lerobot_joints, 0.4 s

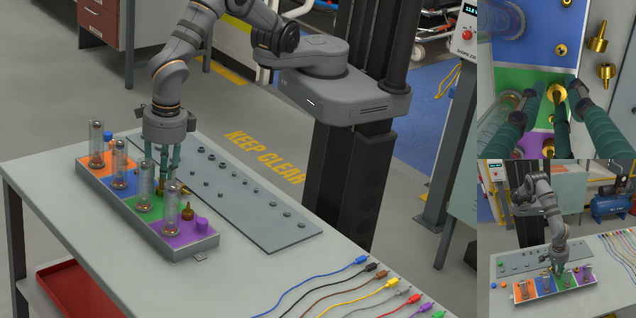R joints 4 -29 48 88 -14 51 -136, 604 164 59, 1 0 -100, -54 -84 0, 33. Torso joints 773. Base. Camera 1232 1496 990, -46 -74 -50, -87 48 9
{"j1.pos": 4.4, "j2.pos": -29.0, "j3.pos": 47.7, "j4.pos": 88.4, "j5.pos": -13.8, "j6.pos": 50.6, "j7.pos": -135.7, "grip.pos": 26, "t1.pos": 773.2, "forward.pos": 0.0, "left.pos": 0.0, "turn_left.pos": 0.0}

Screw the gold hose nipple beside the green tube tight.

{"j1.pos": 5.7, "j2.pos": -31.0, "j3.pos": 48.0, "j4.pos": 87.7, "j5.pos": -14.3, "j6.pos": 51.1, "j7.pos": -156.7, "grip.pos": 15, "t1.pos": 773.2, "forward.pos": 0.0, "left.pos": 0.1, "turn_left.pos": 0.0}
